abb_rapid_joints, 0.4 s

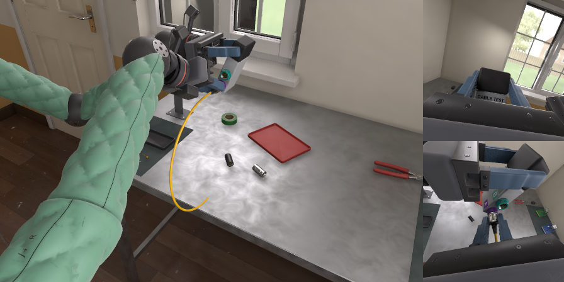R joints 78 33 -77 111 -139 60 16, 845 55 1208, 70 45 -56, 71 -51 48, 20. L joints 37 22 -24 108 -139 29 5, 911 86 1290, 78 -59 18, -61 -79 7, 60. Torso joints 792. Camera 732 -644 1578, 12 79 -60, 99 -15 0
T_ROB_R: MoveAbsJ [78.0,33.3,-76.8,111.3,-138.9,59.8,15.9], vmax, fine, tool0;
T_ROB_R: g_MoveTo 19.6;
T_ROB_L: MoveAbsJ [37.4,22.4,-23.6,108.2,-138.7,29.3,5.1], vmax, fine, tool0;
T_ROB_L: g_MoveTo 59.8;
Set_torso [791.7];

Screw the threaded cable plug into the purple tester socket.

T_ROB_R: MoveAbsJ [72.6,33.9,-67.2,104.1,-106.8,53.1,22.4], vmax, fine, tool0;
T_ROB_R: g_MoveTo 0.0;
T_ROB_L: MoveAbsJ [37.6,22.6,-23.7,108.3,-138.4,29.7,5.2], vmax, fine, tool0;
T_ROB_L: g_MoveTo 49.8;
